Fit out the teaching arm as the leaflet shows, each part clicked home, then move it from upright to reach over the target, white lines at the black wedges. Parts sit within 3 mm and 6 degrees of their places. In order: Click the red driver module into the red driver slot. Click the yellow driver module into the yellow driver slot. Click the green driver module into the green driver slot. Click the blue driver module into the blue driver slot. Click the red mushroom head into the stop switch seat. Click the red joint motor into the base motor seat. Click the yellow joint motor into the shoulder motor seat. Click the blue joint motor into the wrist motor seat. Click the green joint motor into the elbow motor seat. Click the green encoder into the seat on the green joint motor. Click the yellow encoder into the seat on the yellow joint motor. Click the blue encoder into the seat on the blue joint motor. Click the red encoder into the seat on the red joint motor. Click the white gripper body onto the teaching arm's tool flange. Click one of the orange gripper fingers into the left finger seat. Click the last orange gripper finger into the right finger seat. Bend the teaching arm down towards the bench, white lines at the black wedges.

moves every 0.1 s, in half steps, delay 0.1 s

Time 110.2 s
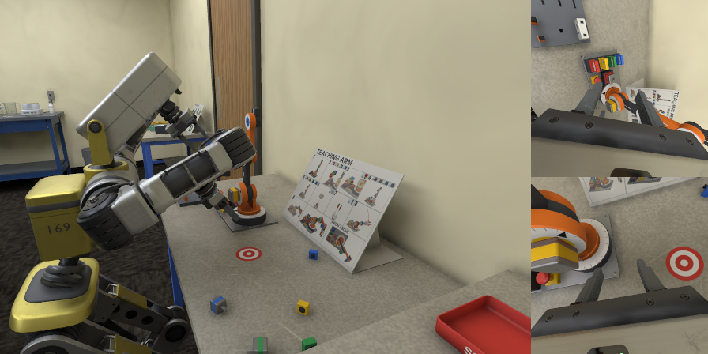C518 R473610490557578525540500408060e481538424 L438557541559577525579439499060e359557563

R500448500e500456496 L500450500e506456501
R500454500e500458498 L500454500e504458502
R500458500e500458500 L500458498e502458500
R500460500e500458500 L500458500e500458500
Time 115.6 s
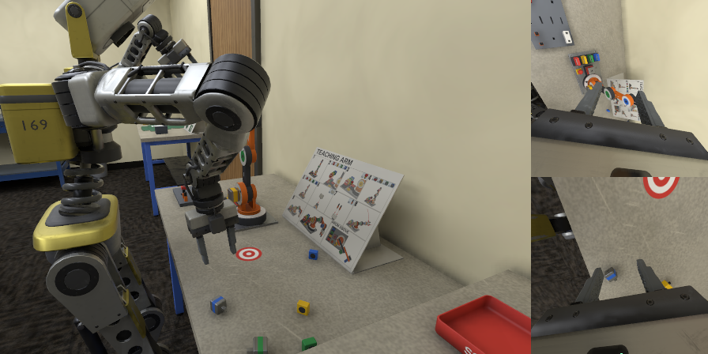C518 R471608408508600503584492554060e486510352 L438501541559577525579439499060e359501562

R499564430491454513500e465536447
R499558450495468509500e477534472
R499534474498484504500e486522485
R501510492
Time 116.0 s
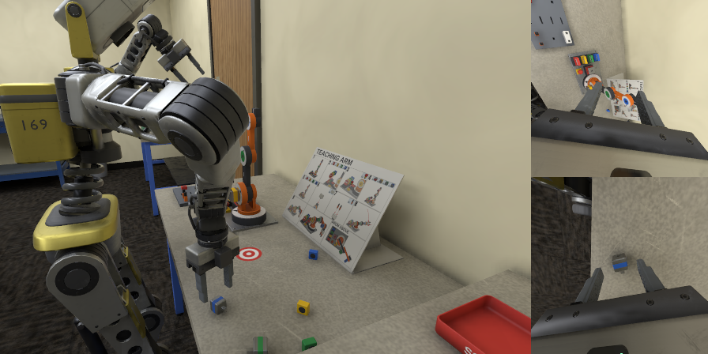C518 R471620396500600500568500573060e480516343 L438501541559577525579439499060e359501563

R500500502500498500500
hold
R500500500
R502504500
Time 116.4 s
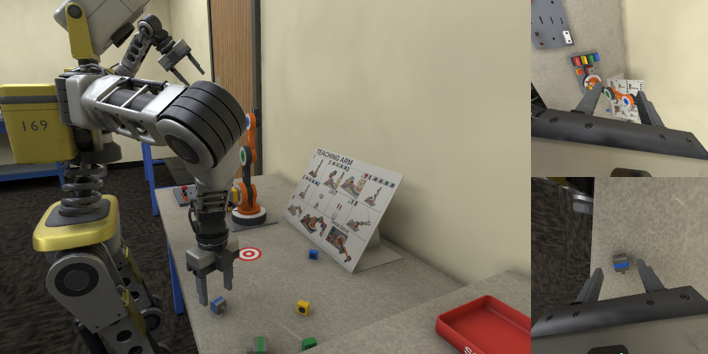C518 R471620396500600500568500574060e480516343 L438501541559577525579439499060e359501563

R504522502e503516506
R505538506e503532510
R502542504e501534506
R502534500500502500500e496530502
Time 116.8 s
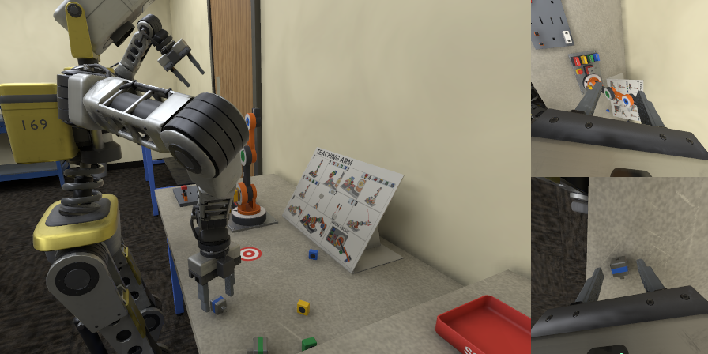C518 R471626397500600500568500574060e481522345 L438501541559577525579439499060e359501562

R500518500e496518500
hold
hold
R500500500
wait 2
